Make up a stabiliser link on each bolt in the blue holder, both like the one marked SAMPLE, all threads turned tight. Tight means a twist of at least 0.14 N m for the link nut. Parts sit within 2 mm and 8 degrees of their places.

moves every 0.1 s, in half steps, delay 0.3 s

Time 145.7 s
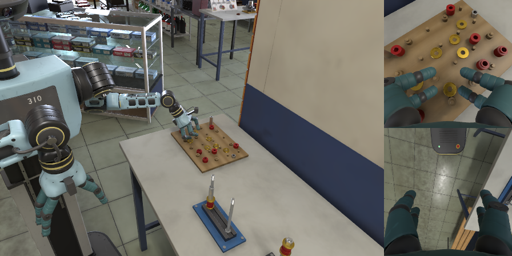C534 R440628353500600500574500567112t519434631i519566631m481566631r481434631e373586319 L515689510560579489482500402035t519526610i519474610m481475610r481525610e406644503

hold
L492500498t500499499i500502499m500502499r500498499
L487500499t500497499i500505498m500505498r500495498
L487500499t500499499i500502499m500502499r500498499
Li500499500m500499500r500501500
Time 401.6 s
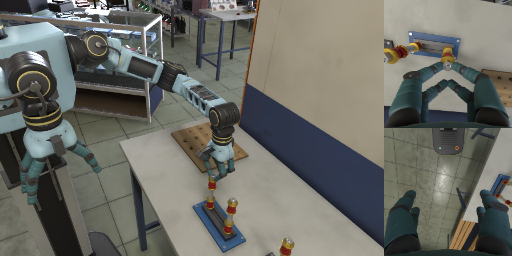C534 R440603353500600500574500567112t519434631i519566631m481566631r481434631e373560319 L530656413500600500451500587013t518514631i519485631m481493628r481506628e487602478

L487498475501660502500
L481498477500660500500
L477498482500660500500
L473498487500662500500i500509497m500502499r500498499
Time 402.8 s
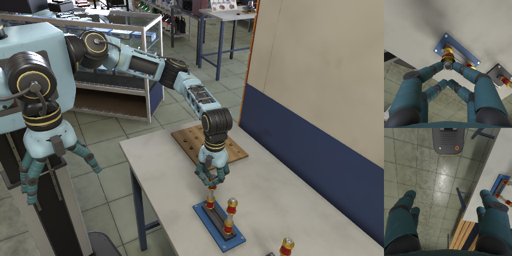C534 R440603353500600500574500567112t519434631i519566631m481566631r481434631e373560319 L523656407500600500586500450013t518515631i519485631m481493629r481507629e490598476

L513498491500390500500t500505499i500494499m500492500r500509500
L518498491500358500500i500496500m500491501r500510501
L521498496499346498500t500501500i500498500m500492502r500509502e502512480
L522498500499342498500m500494501e500510486
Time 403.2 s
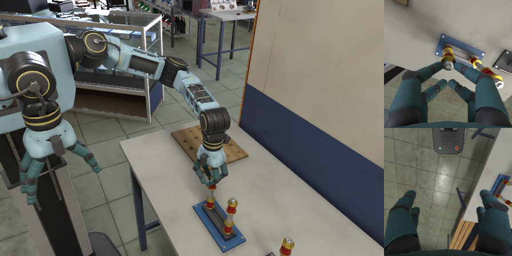C534 R440603353500600500574500567112t519434631i519566631m481566631r481434631e373560319 L523656407500600500582500442019t518518631i519483631m481490629r481509629e490597477

L520498506499340498500m500496501e500510488
L519498511500340500500r500502500e497510492
L517498515500340500500
L515498519500340500500r500501500
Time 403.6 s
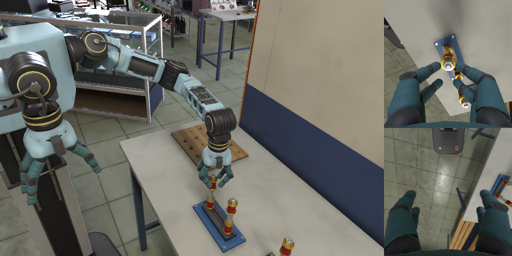C534 R440603353500600500574500567112t519434631i519566631m481566631r481434631e373561319 L526656406500600500598500521025t518520631i519480631m481482631r481518631e490599474

L510498522501338497500
L504498526501338497500
L497498525499340498500
L491498527499340498500
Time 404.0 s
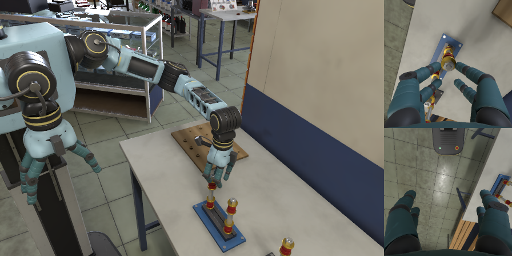C534 R440603353500600500574500567112t519434631i519566631m481566631r481434631e373561319 L530656409500600500537500593024t518520631i519480631m481480631r481520631e489601474

L487498525500340500500
L482498521500340500500
L482498516500364500500
L485500510500410500500
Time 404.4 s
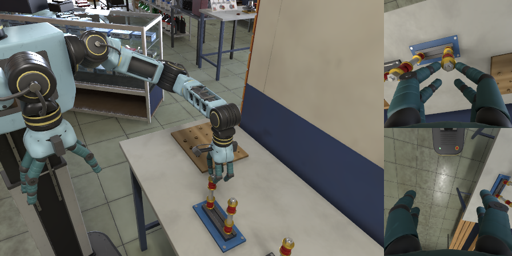C534 R440603353500600500574500567112t519434631i519566631m481566631r481434631e373561319 L530656413500600500453500588024t518520631i519480631m481480631r481520631e487602478

hold
L494498502500482500500
hold
hold
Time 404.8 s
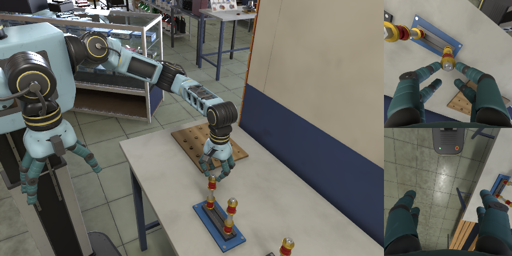C534 R440603353500600500574500567112t519434631i519566631m481566631r481434631e373561319 L528656415500600500412500547024t518520631i519480631m481480631r481520631e486603480

hold
hold
L497498502500494500500
L498498504499490498500
L498498504499490498500
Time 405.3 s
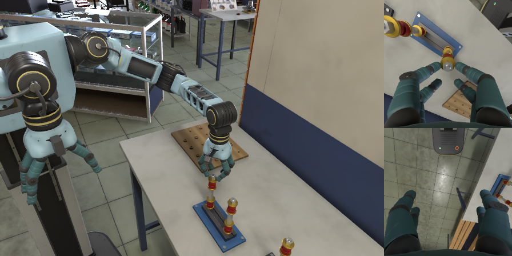C534 R440603353500600500574500567112t519434631i519566631m481566631r481434631e373561319 L527656415500600500411500545024t518520631i519480631m481480631r481520631e486603480

hold
L497496502500496500500
hold
hold
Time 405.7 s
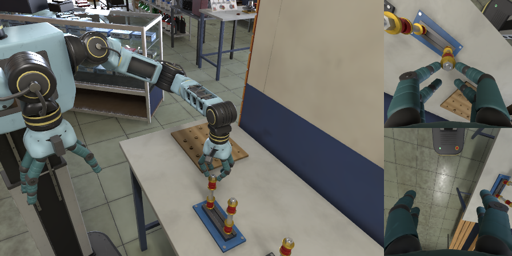C534 R440603353500600500574500567112t519434631i519566631m481566631r481434631e373561319 L528656415500600500409500541024t518520631i519480631m481480631r481520631e486603480

hold
Lt500495500i500505500m500504500r500495500
hold
Lt500495500m500504500r500495500
Lt500495500i500505500m500505500r500495500
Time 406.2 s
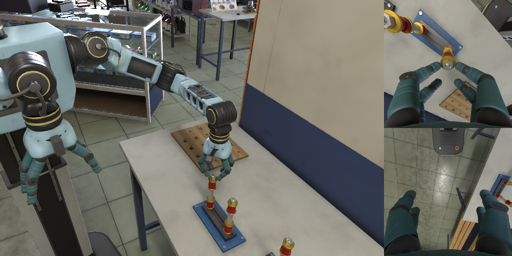C534 R440603353500600500574500567112t519434631i519566631m481566631r481434631e373561319 L528656416500600500408500540024t518520631i519480631m481480631r481520631e486603480

Lt500495500i500505500r500495500
Lt501500500i500500499m500504500r500495500
Lt500501499i500500499m500505500r500495500
Lr500495500
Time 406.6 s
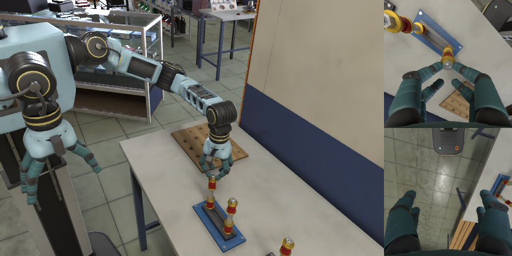C534 R440603353500600500574500567112t519434631i519566631m481566631r481434631e373561319 L528656416500600500408500540014t518515631i519484631m481485631r481514631e486603480

Lm500505500r500495500
Lm500505500r500495500
Li500499500
Lt500496499i500506499m500505498r500494498
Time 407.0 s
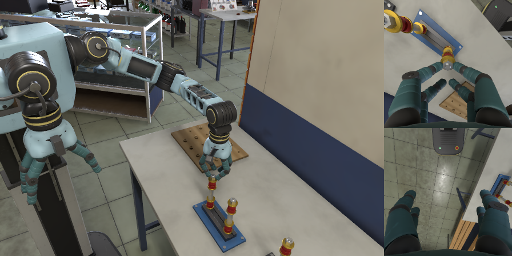C534 R440603353500600500574500567112t519434631i519566631m481566631r481434631e373561319 L528656416500600500408500540016t518516631i519484631m481491631r481508631e486603480

Lt500487495i500520492m500519490r500481489
Lt500479490i500532483m500530480r500470479
L497498499500504500500t500478488i500534480m500532477r500468476
L500498500500516500500m500532477
L502498499500532500500t500478489
L502498496500544500500
L504498495500550500500
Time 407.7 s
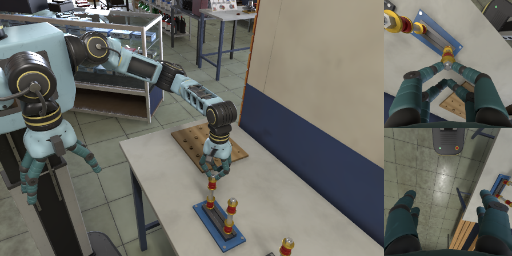C534 R440603353500600500574500567112t519434631i519566631m481566631r481434631e373561319 L528656416500600500408500540011t518513630i519486631m481494630r481504630e486603480

L504498495500552500500
L504498495500552500500
L503498493500554500500
L503498493500554500500
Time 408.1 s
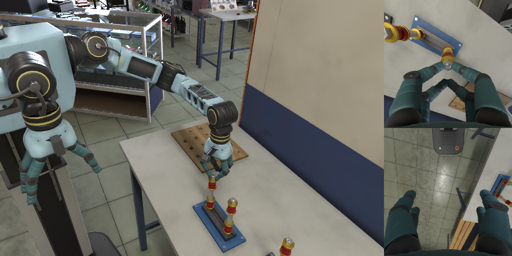C534 R440603353500600500574500567112t519434631i519566631m481566631r481434631e373561319 L528656415500600500418500557010t518513630i519486631m481494630r481504630e486603480

L500498493500554500500
L500498493500552500500
L500498493500552500500
L500498493500554500500
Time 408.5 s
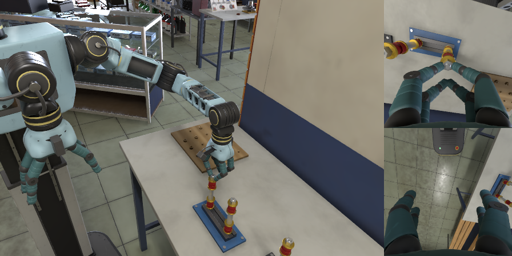C534 R440603353500600500574500567112t519434631i519566631m481566631r481434631e373561319 L529656414500600500438500578010t519513630i519486631m481494630r481504630e487602478

L499498491500554500500
L497498492502552499500
L497498495502542499500
L497498495502532499500
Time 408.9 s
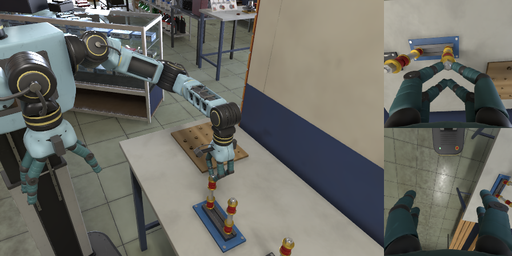C534 R440603353500600500574500567112t519434631i519566631m481566631r481434631e373561319 L530656413500600500466500594010t519513630i519486631m481494630r481504630e488602477

L496498498500524500500
L496498498500520500500
L496498498500520500500
L496498498500518500500
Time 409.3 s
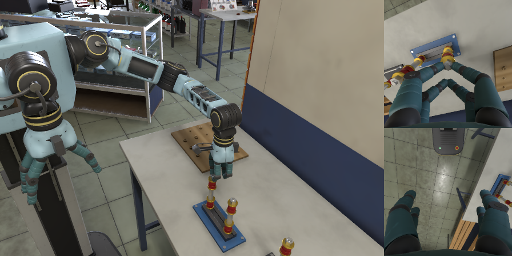C534 R440603353500600500574500567112t519434631i519566631m481566631r481434631e373561319 L531656412500600500486500599010t519513630i519486631m481494630r481504630e488602476

L496498498500518500500
L496498498500518500500
L496498498502518499500t500479489i501533479
L496498498502520499500
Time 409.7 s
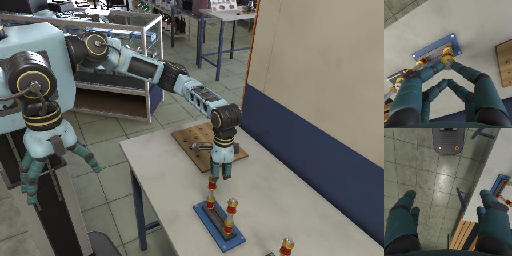C534 R440603353500600500574500567112t519434631i519566631m481566631r481434631e373561319 L531656411500600500498500600010t519513630i519486631m481494630r481504630e488601476

L494498499502520499500
L494498499500518500500
L494498499500518500500
L494498499500518500500
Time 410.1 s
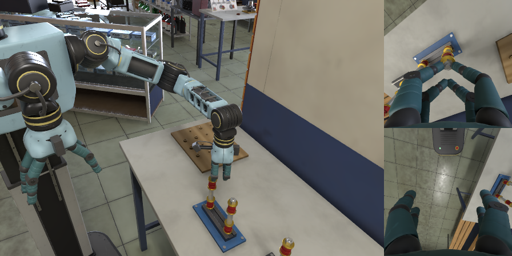C534 R440603353500600500574500567112t519434631i519566631m481566631r481434631e373561319 L531656411500600500507500600010t520513630i519486630m481494630r481504630e488601475

L494498499500520500500
L497498502500496500500
Lt498479489i501533479
Li502533479
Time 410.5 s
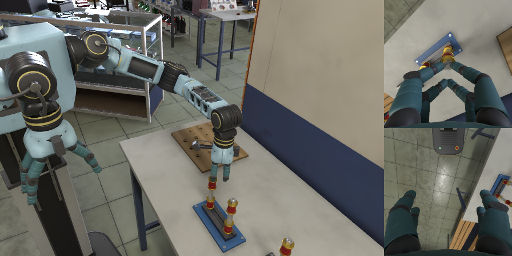C534 R440603353500600500574500567112t519434631i519566631m481566631r481434631e373561319 L531656410500600500515500599010t520513630i519486630m481494630r481504630e488601475

Li502533479
Li502533479
L497498499500506500500i502533479
L496498498500520500500i502533479
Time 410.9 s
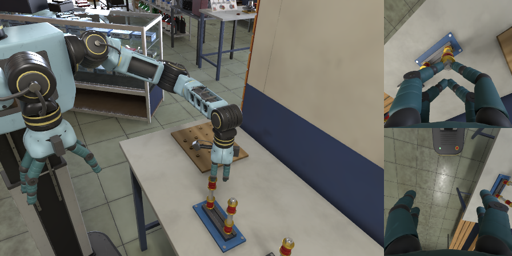C534 R440603353500600500574500567112t519434631i519566631m481566631r481434631e373560319 L531656410500600499514501599011t519513630i519486630m481494630r481504630e488601475

L495498496502532499500i502533479
L494498494502542499500i502533479
L494498494502540499500i502533479
L495498496500530500500i502533479
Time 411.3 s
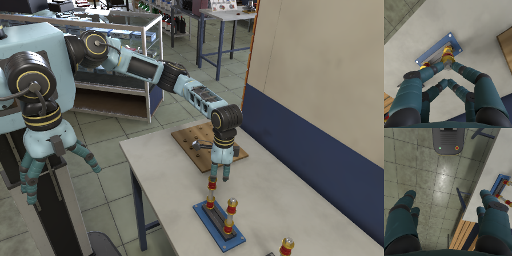C534 R440603353500600500574500567112t519434631i519566631m481566631r481434631e373561319 L531656410500600499516501599011t519513630i519486630m481494630r481504630e488601475

L494498499i502533479
Li502533479
Li502533479
Li502533479
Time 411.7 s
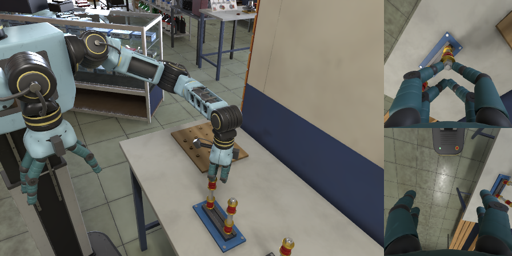C534 R440603353500600500574500567112t519434631i519566631m481566631r481434631e373561319 L530656409500600500535500594011t519513630i519486630m481494630r481504630e489601474

Li502533479
L496498500500506500500i502533479
L494498499500516500500i502533479
L493498497499526498500i502533479
L493498497499534498500t499479490i502533479
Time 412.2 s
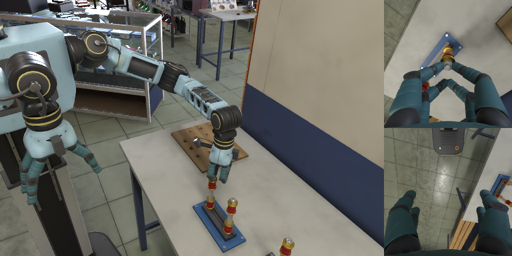C534 R440603353500600500574500567112t519434631i519566631m481566631r481434631e373561319 L530656409500600500538500593011t519513630i519486630m481494630r481504630e489601475

L493498497502534499500i502533479
L494498499502524499500i502533479
Li502534478
L496498500i502533478
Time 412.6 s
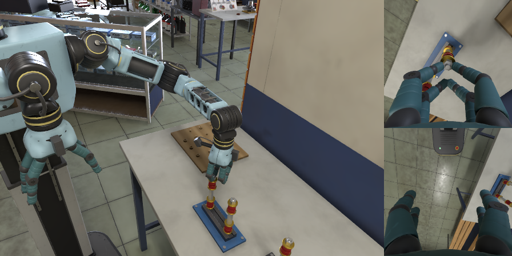C534 R440603353500600500574500567112t519434631i519566631m481566631r481434631e373560319 L530656409500600499549501587011t519513630i519486630m481494630r481504630e489601474

L496498500500504500500i502533478
Li502533478
Li503533479
Li503533479
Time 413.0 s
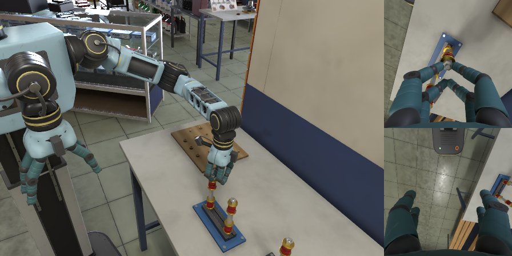C534 R440603353500600500574500567112t519434631i519566631m481566631r481434631e373560319 L530656408500600500556500583011t519513630i519486630m481494630r481504630e489601474

L496498500500504500500i503533478
L496498500500512500500i503533478
L494498499500522500500i503533478
L494498499500526500500i503533478
L494498499500526500500i503533478
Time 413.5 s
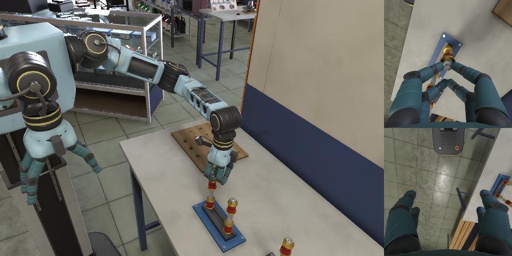C534 R440603353500600500574500567112t519434631i519566631m481566631r481434631e373560319 L530656408500600500557500582011t519513630i519486630m481494630r481504630e489601474

Li503533478
Li503533478
L496496500499506498500i503534478
Li503534478
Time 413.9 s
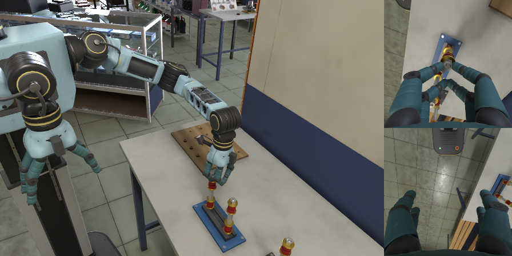C534 R440603353500600500574500567112t519434631i519566631m481566631r481434631e373560319 L529656408500600500566500575011t519513630i519486630m481494630r481504630e489601474

Li503534478
Li503534478
L496498500500506500500i503534478
L496498500500514500500i503534478
